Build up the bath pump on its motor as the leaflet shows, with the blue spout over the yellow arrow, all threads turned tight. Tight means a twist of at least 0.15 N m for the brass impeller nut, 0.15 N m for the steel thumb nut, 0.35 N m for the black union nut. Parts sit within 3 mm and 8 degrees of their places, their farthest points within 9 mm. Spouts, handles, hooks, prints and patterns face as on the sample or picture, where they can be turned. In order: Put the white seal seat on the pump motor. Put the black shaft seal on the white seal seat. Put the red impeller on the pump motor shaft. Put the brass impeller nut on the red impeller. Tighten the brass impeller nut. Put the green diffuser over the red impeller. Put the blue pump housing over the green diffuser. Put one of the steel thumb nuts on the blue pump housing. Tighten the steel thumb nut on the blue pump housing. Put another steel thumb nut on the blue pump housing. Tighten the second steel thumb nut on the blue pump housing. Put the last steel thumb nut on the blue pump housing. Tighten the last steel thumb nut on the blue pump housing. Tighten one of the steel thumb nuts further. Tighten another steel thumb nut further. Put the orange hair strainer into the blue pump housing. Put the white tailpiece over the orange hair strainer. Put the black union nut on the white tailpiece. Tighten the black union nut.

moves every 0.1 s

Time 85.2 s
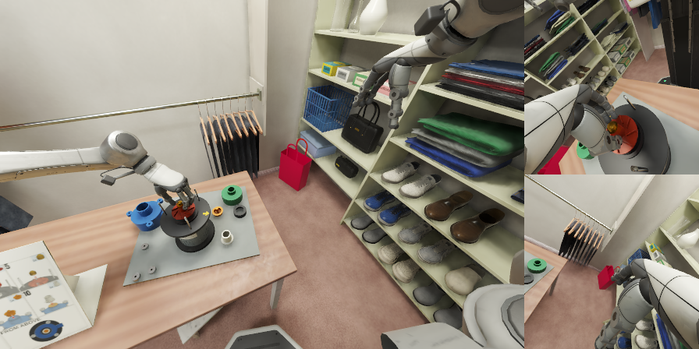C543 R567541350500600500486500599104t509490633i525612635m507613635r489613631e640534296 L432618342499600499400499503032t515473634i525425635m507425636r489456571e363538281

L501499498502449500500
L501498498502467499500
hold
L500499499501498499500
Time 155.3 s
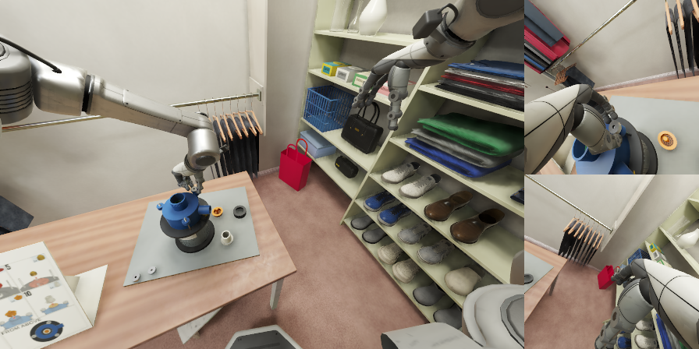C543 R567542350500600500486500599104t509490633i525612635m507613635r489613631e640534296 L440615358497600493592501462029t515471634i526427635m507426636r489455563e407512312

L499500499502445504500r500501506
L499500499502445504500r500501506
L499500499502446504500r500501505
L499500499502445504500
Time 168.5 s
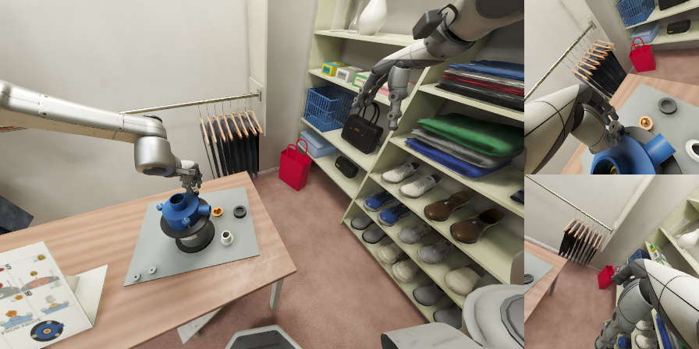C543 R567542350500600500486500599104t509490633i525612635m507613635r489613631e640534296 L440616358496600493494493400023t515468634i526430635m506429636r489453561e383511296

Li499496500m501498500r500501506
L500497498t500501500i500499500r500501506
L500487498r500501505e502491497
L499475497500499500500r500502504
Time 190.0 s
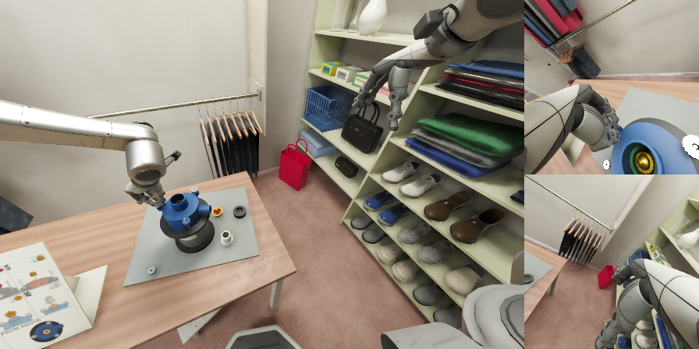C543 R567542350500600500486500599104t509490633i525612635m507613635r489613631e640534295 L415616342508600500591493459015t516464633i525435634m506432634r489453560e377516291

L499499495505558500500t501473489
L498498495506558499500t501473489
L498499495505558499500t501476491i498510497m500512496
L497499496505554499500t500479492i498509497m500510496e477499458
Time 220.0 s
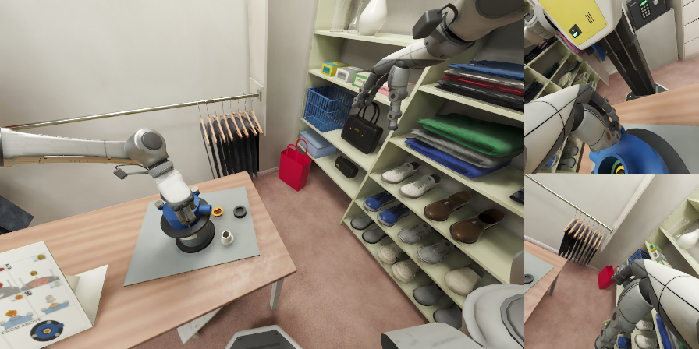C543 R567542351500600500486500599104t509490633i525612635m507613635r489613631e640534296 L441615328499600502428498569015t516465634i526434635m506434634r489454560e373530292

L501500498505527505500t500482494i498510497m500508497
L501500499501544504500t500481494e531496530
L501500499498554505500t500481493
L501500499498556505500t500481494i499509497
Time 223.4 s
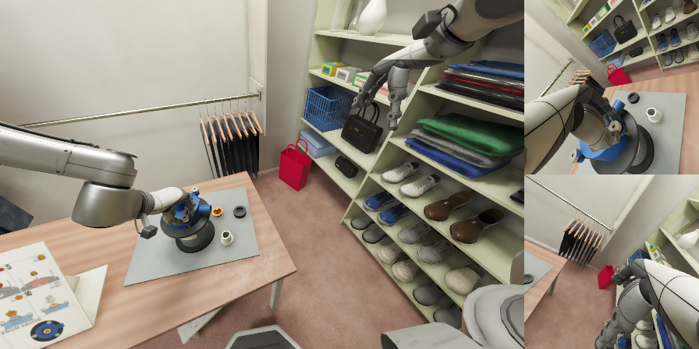C543 R567542351500600500486500599104t509490633i525612635m507613635r489613631e640534296 L441616327496600507456504410016t516465634i526433635m507433635r489454560e373505281

Lt500491497i499506498m500505498e498504500
L499500499500498500500t500501500i500500499m500499500
L500500499501495499500i500499500e495511501
L500500498501493499500t500501500i500499500m500499500e493514501
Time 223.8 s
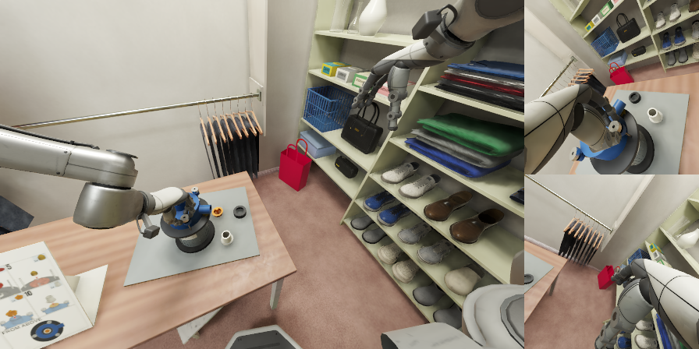C543 R567542351500600500486500599104t509490633i525612635m507613635r489613631e640534296 L441616327496600508460505408018t516466634i526432635m507432636r489454560e372507281

L500500498501481499500t500501500i500499501m500499500
L500500499501463497500i500498500m500499500
L500500499502449496500t499504500i499496500m500496500e523523541
L501500500503444496500t500503500i499496499m500495499e538518551
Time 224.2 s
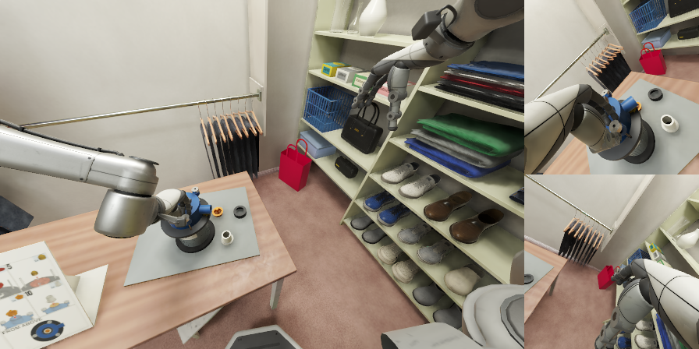C543 R567542351500600500486500599104t509490633i525612635m507613635r489613631e640534296 L441616327497600507514507401023t515468634i526428635m507430635r489454560e375515289

L501500500503444497500r500501501e545515551
L501499500503444497500i500499500
L499500500502443497500m500496501
L499500499502443497500t500501500r500501504e531519528
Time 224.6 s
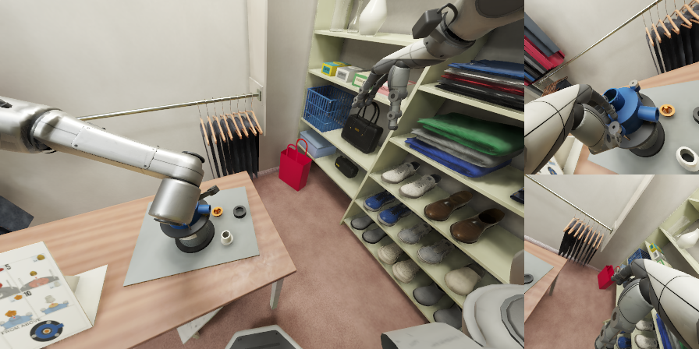C543 R567542351500600500486500599104t509490633i525612635m507613635r489613631e640534296 L441615327496600508575508434027t515470634i526427635m507426635r489455561e389523306

L499500499502444497500t500502500m500500501r501501506e530505521
L500500499502444496500m500501500e528498515
L500500499502443496500r500501504e518497509
L500499500502443496500r500501503
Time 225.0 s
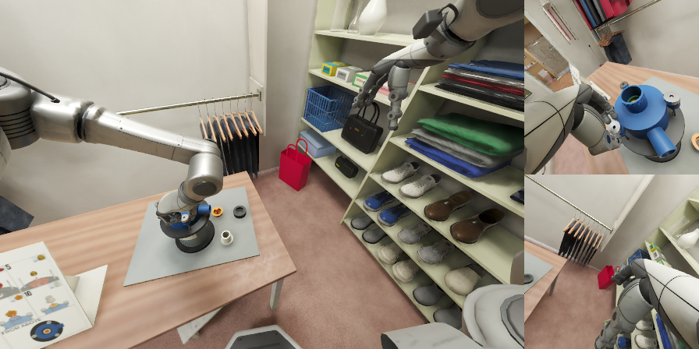C543 R567542350500600500486500599104t509490633i525612635m507613635r489613631e640534296 L441615327495600507598503518029t515471634i526427635m507427635r489456567e399524312

L499499500502443496500r500501503
L498500500503443495500r500500503e486515496
L498500500503444495500
L498500499503443495500
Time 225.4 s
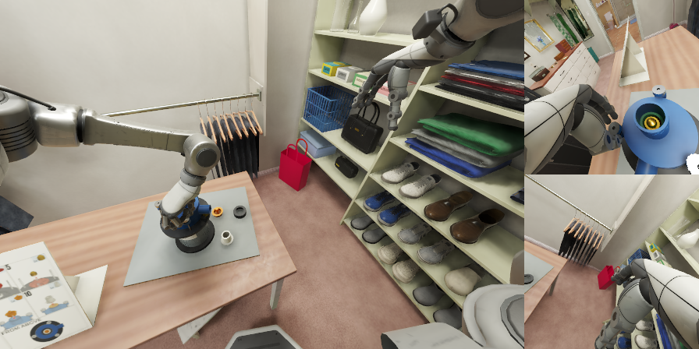C543 R567542350500600500486500599104t509490633i525612635m507613635r489613631e640534296 L441615327495600507563497577029t515471634i526427635m507427635r489456571e395529311

L499500499503443495500
L499500500503443495500
L498500500503443495500
L498500499503443495500
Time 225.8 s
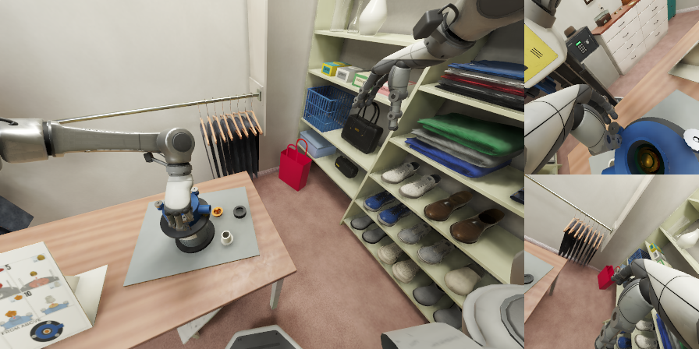C543 R567542350500600500486500599104t509490633i525612635m507613635r489613631e640534296 L441616327494600507478492597029t515471634i526427635m507427635r489456571e382534303

L498499499503443495500
L499499499503444494500
L499500499504443494500
L499500500504443495500
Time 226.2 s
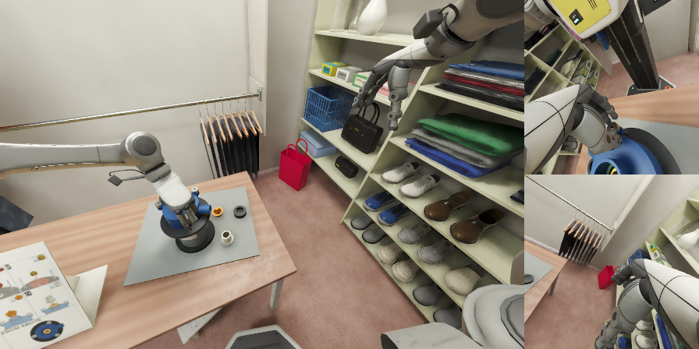C543 R567542350500600500486500599104t509490633i525612635m507613635r489613631e640534296 L441616327495600507414492551029t515471634i526427635m507427635r489456571e367536287

L499498500503455496500
L500498500502477497500
L500499500501493498500
hold
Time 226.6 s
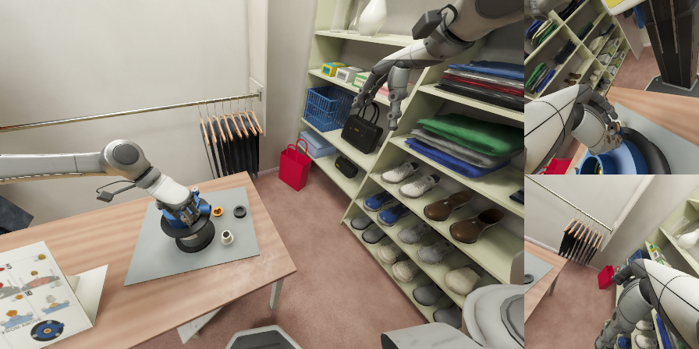C543 R567542351500600500486500599104t509490633i525612635m507613635r489613631e640534296 L441616327495600507403494523029t515471634i526427635m507427635r489456571e361535278

hold
hold
L500499499501502500500i500501500m500501500
L499500499500505500500t501497500i500505500m500505500
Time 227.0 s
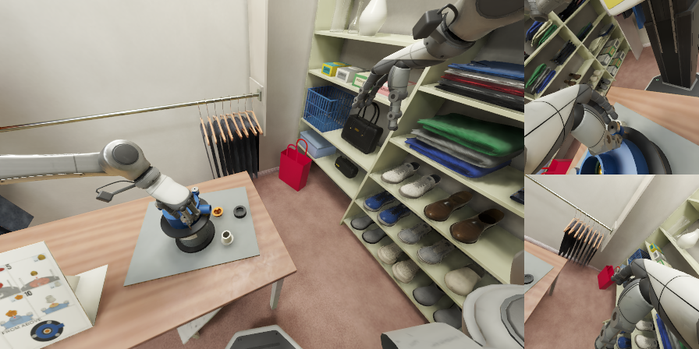C543 R567542350500600500486500599104t509490633i525612635m507613635r489613631e640534296 L441615327496600507403494524029t515471634i526427635m507427635r489456571e361535278

L499500499500512501500
L500500499499522502500i500505500m500505500
L500499500499537503500t500497501i500503500m500499500
L500500500498549504500e529503540
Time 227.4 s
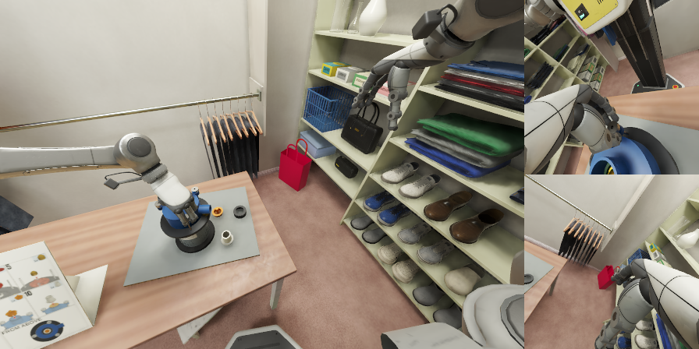C543 R567542351500600500486500599104t509490633i525612635m507613635r489613631e640534296 L441616327496600508420492560021t516468634i526432635m507430636r489456571e365537285

L500499500497555505500t500497501
L500499500497557505500t501491497i499505498m500507498r500500499
L500499500497557505500t502478491i498511496m500514495r500500497
L501499499498557505500t503471487i497516494m499518493e540493534
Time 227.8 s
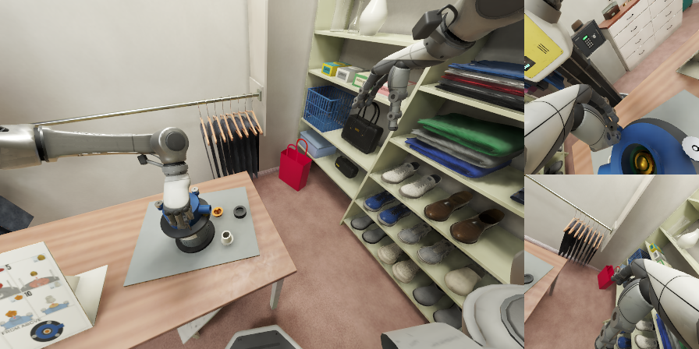C543 R567542350500600500486500599104t509490633i525612635m507613635r489613631e640534296 L441616327497600507489493599015t516465633i525436634m507432635r489456569e379537300

L501499499498557506500t503474489i498513496m499515494r500500497
L501498498498557506500t503471488i498513496m499516494r500500497
L502498498498557505500t503471488r500500497
L502498498498558505500t502474490i498511496m500513495r500499497
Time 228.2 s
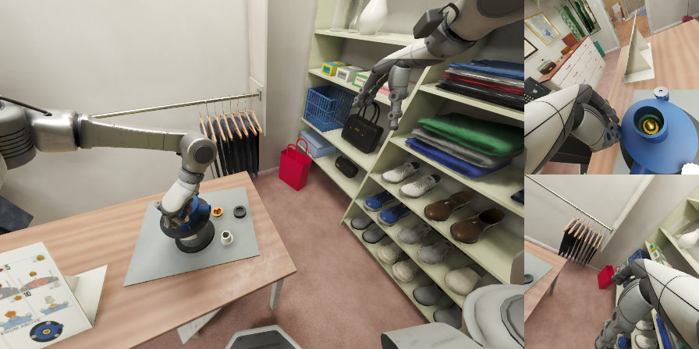C543 R567542350500600500486500599104t509490633i525612635m507613635r489613631e640534296 L441616328496600507564497577014t516465634i525437635m506433635r489456565e392532309

L501499497498558505500t501480493i499508497m500511496r500499497e524483511
L501499497498557505500t501486496i499505498m500508497r500499497
L500499496498557505500t500490497i500503499m500506498r500499497
L500499496498557504500t500493498i500502499m500505498
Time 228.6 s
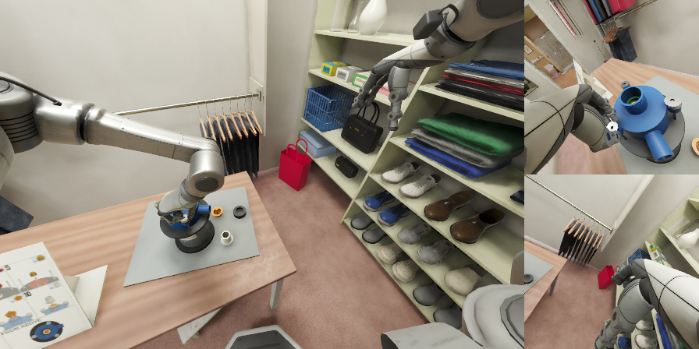C543 R567542350500600500486500599104t509490633i525612635m507613635r489613631e640534296 L441616328496600507600504505015t516465634i526436635m507432636r489455562e398525312

L499499496498557504500t499495499i500502500r500499498e499479493
L499499496498557505500t500495499r500499499e495477490
L498499496498557505500t500490497i499504498m499507497e486477484
L498499496498557504500t500490497i499504498e475479476
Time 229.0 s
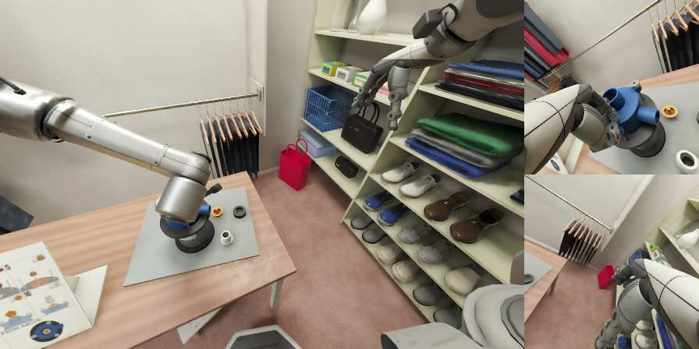C543 R567542350500600500486500599104t509490633i525612635m507613635r489613631e639534296 L441616328495600507572508431016t516466634i526436635m507432636r489454560e396517308

L498499496497557504500t500492498i499503499m499506498e468479469
L497499496498557504500t500489497i499504499m500507497e464479462
L497499496498557504500t501484495i498507498m500510496e461478456
L496499496497558503500t501484495e459485449
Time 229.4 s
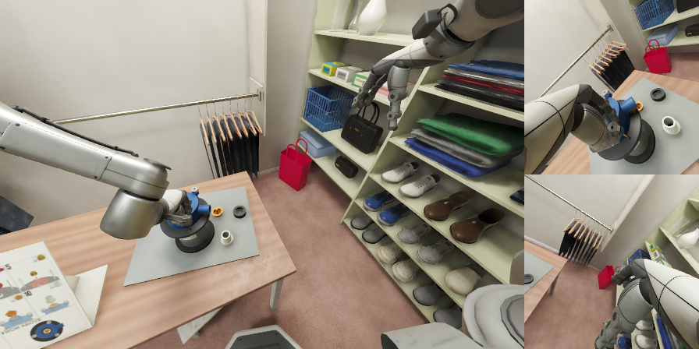C543 R567542350500600500486500599104t509490633i525612635m507613635r489613631e640534296 L442616327494600507499507400015t516465633i526436635m507432636r489454560e383508294

L496499497497557503500t501486496e457495448
L496499497498554502500t500487497i499506498m499509496e471495460
L496498498500535501500t500488497e488494479
Lt500490497
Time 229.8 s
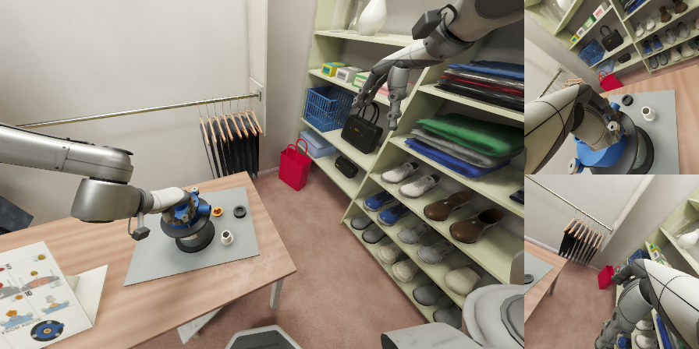C543 R567542351500600500486500599104t509490633i525612635m507613635r489613631e640534297 L442616327495600508442503419015t516464634i526435635m507431636r489454560e372505280

L498499500500502499500t500492498i499506498m500509496
Lt499495499i499504499m500508497
Lt499496499m500507497
L497499499t500497499i500502499m500505498
L497499499500498499500t500499499i500501499m500502499
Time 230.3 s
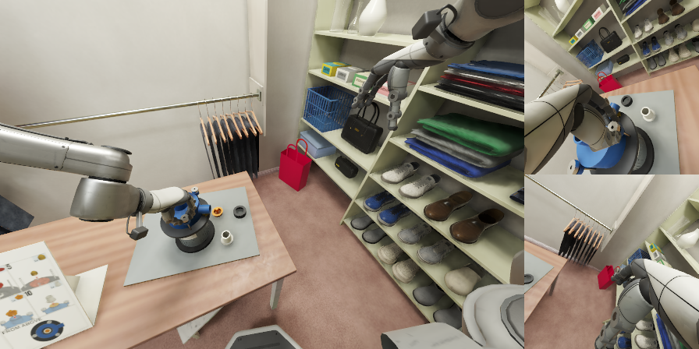C543 R567542351500600500486500599104t509490633i525612635m507613635r489613631e640534296 L441616327495600507441503419016t516465634i526435635m507431636r489454560e372505279

L497499500500496499500t500500499i500500499m499500500e495507498
L497499499500494499500t500501500i499500500m500499500e492512497
L498500499501489499500i500499500m500499500
L499500499501473498500t500501500m500499500
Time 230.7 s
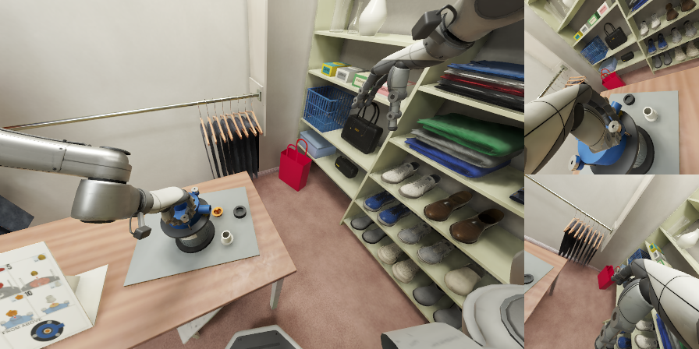C543 R567542351500600500486500599104t509490633i525612635m507613635r489613631e640534296 L441616327495600507449504414020t516467634i526433635m507430636r489454560e369509278

L499500499502456497500t500503500i500498500m500497500
L500499499503447496500t499505500i499494500m500496499r500501503e517526538
L501499499503446496500i499494500r500502506
L501499499503446497500i499495500m500499499r500503507e541515552
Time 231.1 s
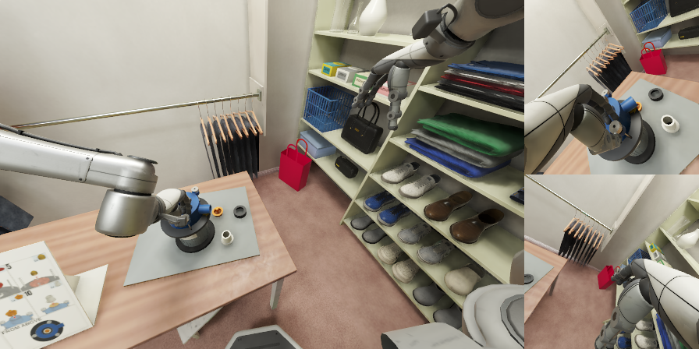C543 R567541351500600500486500599104t509490633i525612635m507613635r489613631e640534297 L441616328496600507505507400026t515470634i526429635m507427636r489454562e374519291

L500500499503446497500i500499500r500502507
L499501500503446497500m499497501r500501505e538519540
L498502499502445497500e533519532
L499500499501446497500r500500502e537504526
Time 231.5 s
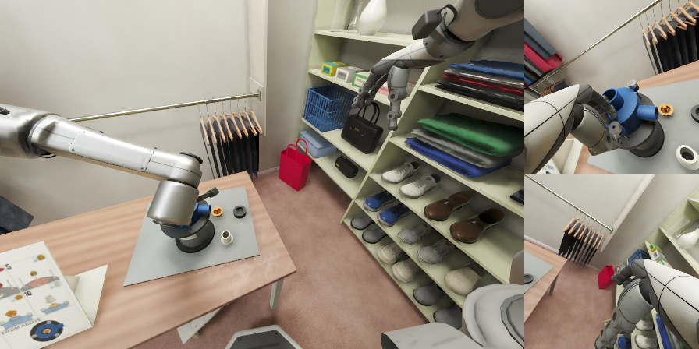C543 R567542351500600500486500599104t509490633i525612635m507613635r489613631e640534296 L441616327496600508579508439030t515472634i526426635m507426635r489457570e389526307

L500499499502446497500m500501500e535491520
L500499499502446497500m500501500e525492513
L500499499502445496500e515496507
L499500500502446496500
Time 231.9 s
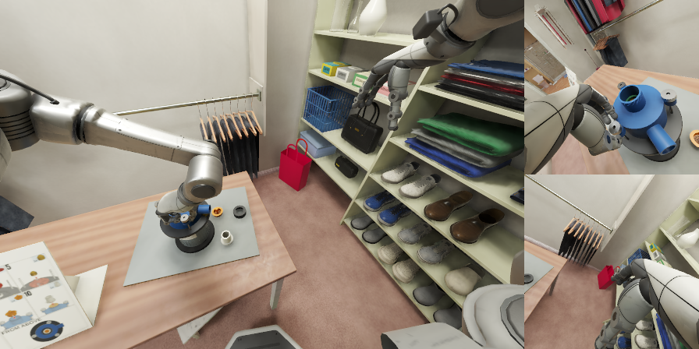C543 R567542350500600500486500599104t509490633i525612635m507613635r489613631e640534296 L441615327495600507599504512029t515472634i526426635m506427635r489457571e399524312

L498500500503446496500
L497500499502446495500e484515495
L498500499502446495500
L499500499503446495500
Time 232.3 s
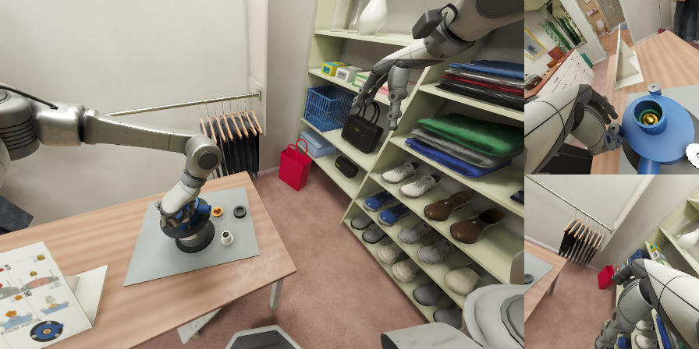C543 R567542350500600500486500599104t509490633i525612635m507613635r489613631e640534296 L441616327495600507563498577029t515472634i526426635m506427635r489457571e394529311

L499500499503446495500
L499500499503445495500
L498500500503446495500
L498500499503446495500
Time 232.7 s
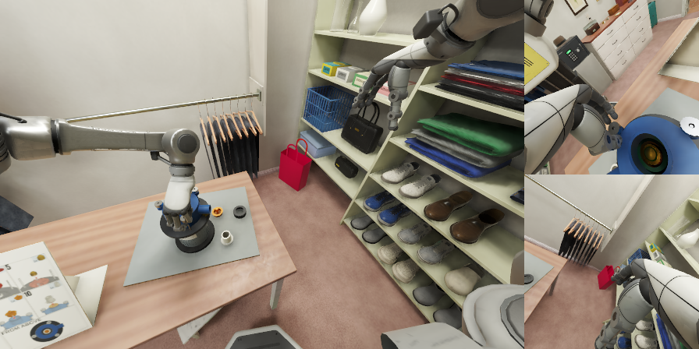C543 R567542350500600500486500599104t509490633i525612635m507613635r489613631e640534296 L441616327495600507492493599029t515472634i526426635m506427635r489457571e382534303

L498499499503445495500
L499499499503445495500
L499500499503446495500
L499500499503446495500
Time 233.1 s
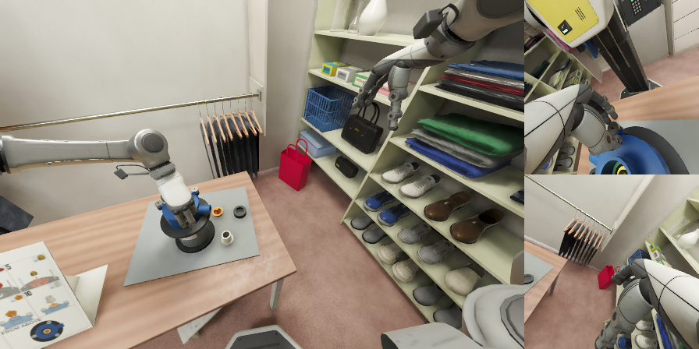C543 R567542350500600500486500599104t509490633i525612635m507613635r489613631e640534296 L441616327494600507424491565029t515472634i526426635m506427635r489457571e368536289

L499499499503449495500
L500498499503467496500
L500498500502487498500
L500500500501497499500
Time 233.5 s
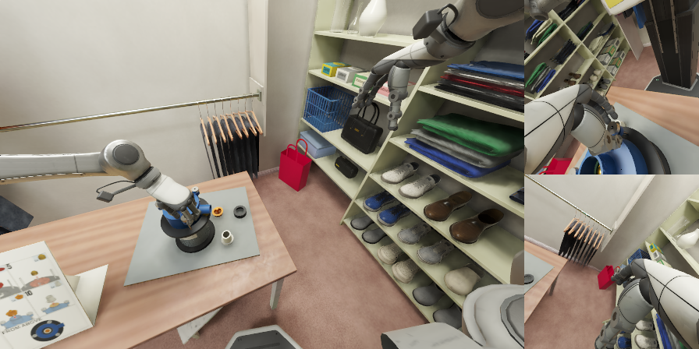C543 R567541351500600500486500599104t509490633i525612635m507613635r489613631e640534297 L441616327495600507403494522029t515472634i526426635m506427635r489457571e362535279

L500500501
Lt500499500i500501500m500502500
L500499499501502500500t501496500i500505500m500505500
L500500498500505500500m500505500
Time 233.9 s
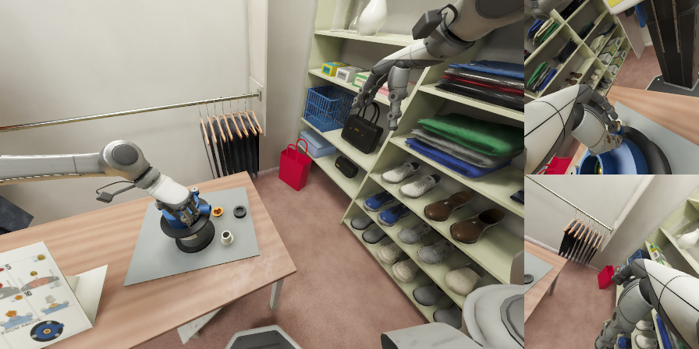C543 R567542350500600500486500599104t509490633i525612635m507613635r489613631e640534296 L441616327496600507403494522027t515471634i526428635m506429636r489457571e361535278

L500500499500513501500i500505500m500505500
L499500499499522502500t500497500i500504500m500500499e512502519
L499500500498536503500
L499499500498549504500t500501500i500501500m500502499
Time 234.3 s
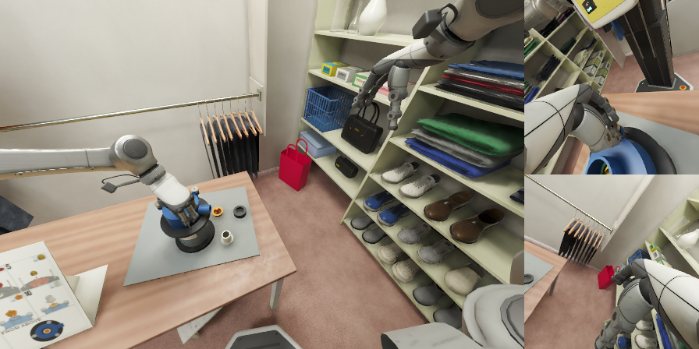C543 R567542351500600500486500599104t509490633i525612635m507613635r489613631e640534296 L441616327496600507415493552020t516467634i526433636m506430635r489457571e365536285

L500499500498556504500t501486496i498508498m500511497r500500498
L500499500497557505500t503470488i497516494m499518493r500500497
L500499500497556506500t505461481i497521491m499522490r500500497e540495539
L500499500498557506500t504465483i497517492m499519490r500500497
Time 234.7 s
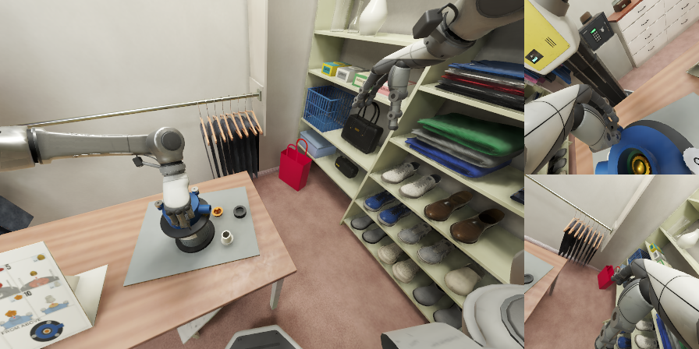C543 R567542350500600500486500599104t509490633i525612635m507613635r489613631e640534296 L441616327496600507478492597014t516465633i525436635m505433635r489457569e379536300

L501499499498557505500t503467486i497516494m500519492r500500497
L501499498498557505500t502471488i497512496m501517493r500500497
L502499498498557505500t502475490i498511496m501515494r500500497e531487519
L502499498498558505500t501480493i499508497m501512495r500499497
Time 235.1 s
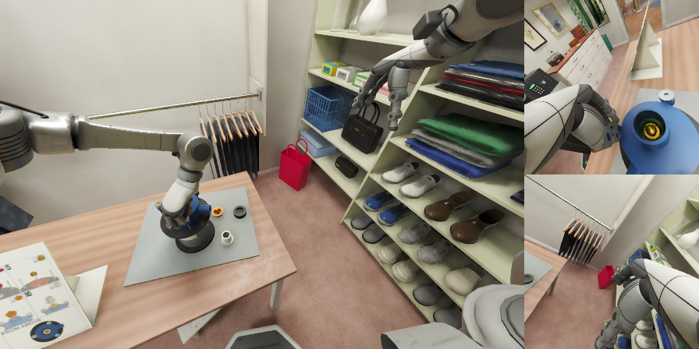C543 R567542350500600500486500599104t509490633i525612635m507613635r489613631e640534296 L441616328497600507556496583014t516465633i525436635m506433635r489457565e392532309

L501499498498557505500t500486495i499505498m500509496r500499497
L500499497498557505500t499491497i499504498m500507497r500499497e520484507
L500499497498557505500t499493498i499502499m500506498
L500499497498557505500t499492498i499503499m500507498r500499498
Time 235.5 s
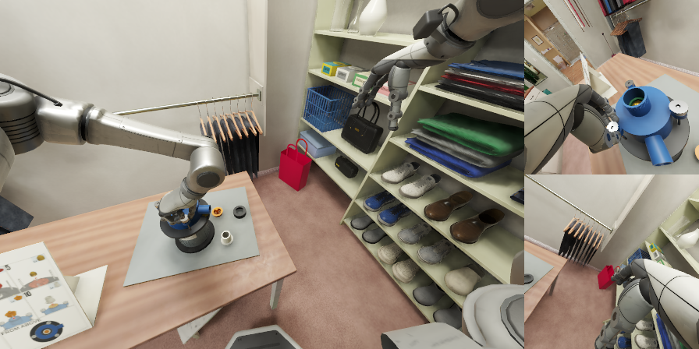C543 R567542350500600500486500599104t509490633i525612635m507613635r489613631e640534296 L441616328496600507599503516016t516466633i525435635m506433635r489456562e399525312

L500499497498557504500t500484495i499506498m500510496r500498499
L499499497498557504500t501476492i498511497m500514494e493478489
L498499497498557504500t501476491
L498499496498557504500t501476492
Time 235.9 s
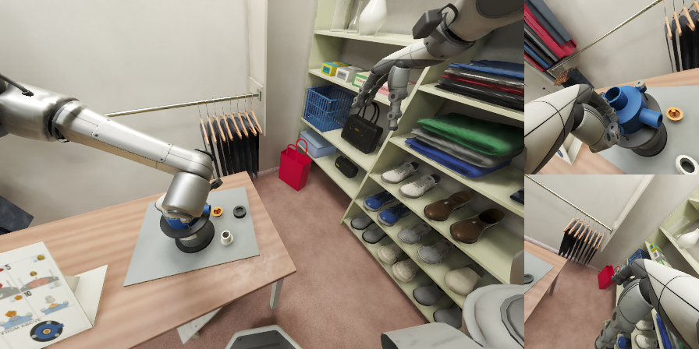C543 R567542350500600500486500599104t509490633i525612635m507613635r489613631e640534296 L441616328496600507580507440015t516465633i525436635m507433636r489454561e396517308

L498500496498558504500t501479493i499508497m499513494e470478470
L498500497498558504500t500482494i499507497m499512494e468477464
L497499497498557504500t500485495i499505498m499510495
L497499497498557504500t499488497i499504499m499509496e460485452
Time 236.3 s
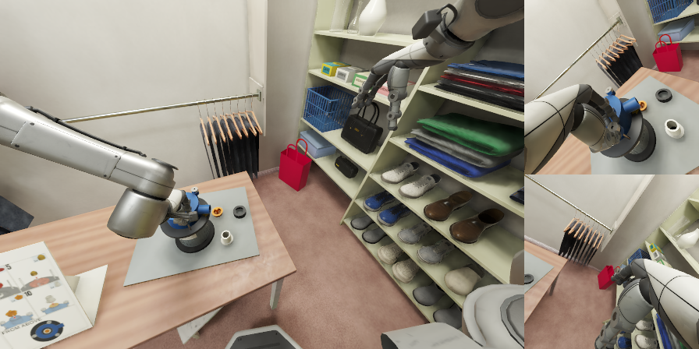C543 R567542350500600500486500599104t509490633i525612635m507613635r489613631e640534296 L442616328495600506510507401015t516465633i526435635m507433636r489454561e383508295

L497500497498558503500t499488497i499504499e458496450
L496500498498554503500t499487496m500510495e471496461
L496499499499535501500t499488496e487495479
L498499500500514499500t499490497e497497493
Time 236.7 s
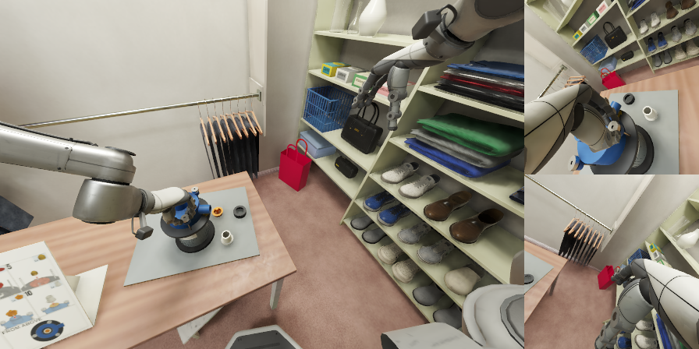C543 R567542351500600500486500599104t509490633i525612635m507613635r489613631e640534297 L442616327494600507444503417016t516465633i526434635m507432636r489454561e373505280

Lt499490497i499506498m499511495
L498499499t499487496i499506498m499511495
Lt500490497i499504499m499509497
L498499499500498499500t500497499i500501500m500503499
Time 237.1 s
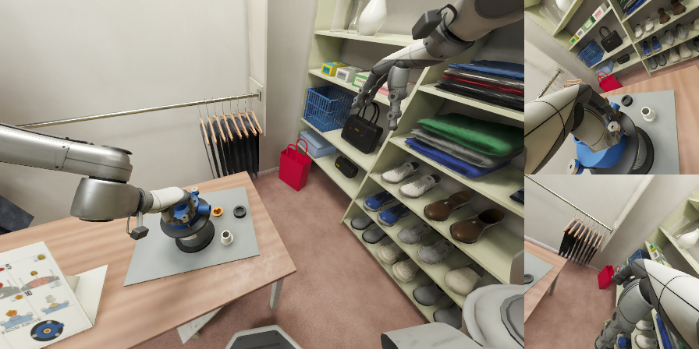C543 R567542351500600500486500599104t509490633i525612635m507613635r489613631e640534296 L441616327495600507442503419016t516465633i526435635m507432636r489454561e372505279

L498499499500496499500t500501500i500499500m501500500e495508498
L498500499501494499500m500499500e492513498
L498500499501489499500t500501500i499499500m500499499e490517499
L499500499501473498500t500501500i499499500
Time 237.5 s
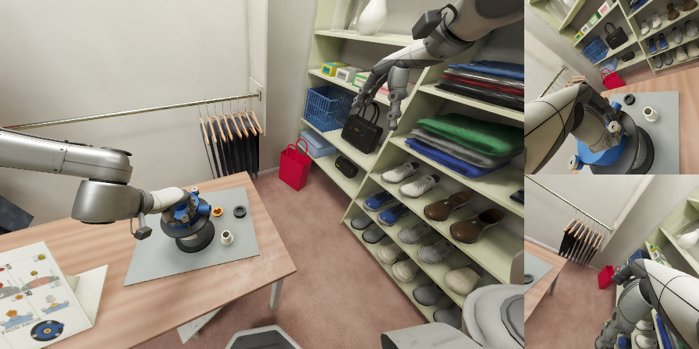C543 R567542351500600500486500599104t509490633i525612635m507613635r489613631e640534296 L441616327495600507449504414019t516467634i526433635m507430636r489454561e370509278

L499500499502456497500t499503500i500497500m500497499e504528524
L500499499503448496500t499504500i500496500m500496500
L501499499503446496500i500496499e531522548
L501500499503446496500t500501500i500498500e541516551
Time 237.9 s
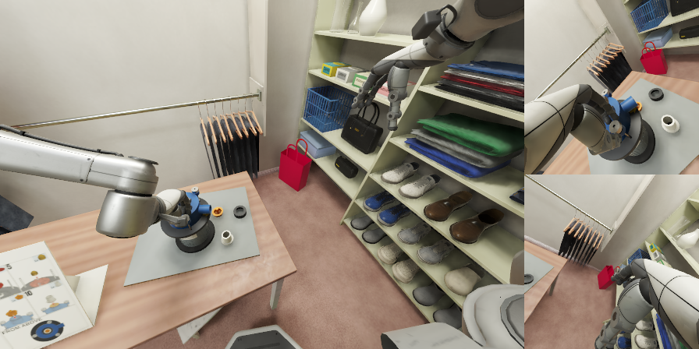C543 R567542351500600500486500599104t509490633i525612635m507613635r489613631e640534296 L441616327496600506515507401026t515471634i526429635m508428635r489454561e375519291

L500500500503445497500i500498500r500501502
L499500500502445497500m499496500e538520539
L499501500502446497500e534519532
L499500499502446497500t500501500m500499500r500501504e535504525
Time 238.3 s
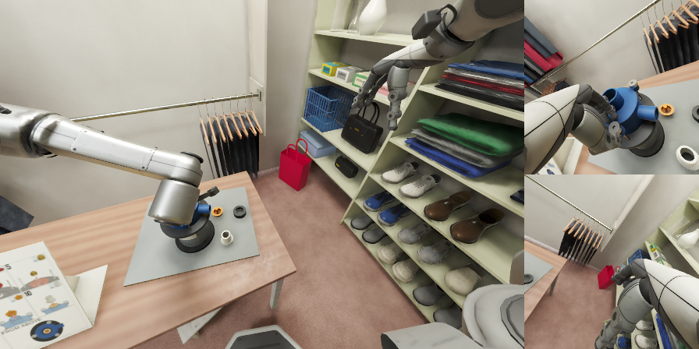C543 R567542351500600500486500599104t509490633i525612635m507613635r489613631e640534296 L441616328496600507580508440028t515470634i526427635m507425635r489455562e389526307

L500500498502446497500m500501500r500501506e533492519
L501499499502446496500r500501506e524493512
L500499500502445496500r500501504e514496507
L499500500502446496500t500501501r500501502
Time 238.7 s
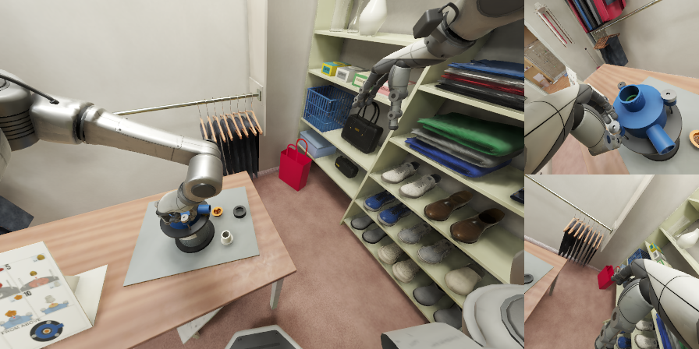C543 R567541350500600500486500599104t509490633i525612635m507613635r489613631e640534296 L441616327495600507599504513029t515471634i526427635m507426635r489456569e399524312

L498500500502446496500r500501502e494511500
L498500499502446496500
L498500499503446495500
L499500499503445495500
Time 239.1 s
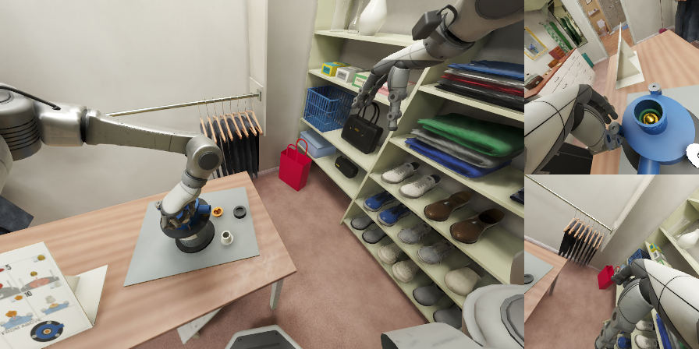C543 R567542350500600500486500599104t509490633i525612635m507613635r489613631e640534296 L441616327495600507563498578030t515472634i526427635m507426635r489457571e394530311

L499500499503445495500
L499500499503446495500r500500501
L498500499503446495500
L498500500503445495500
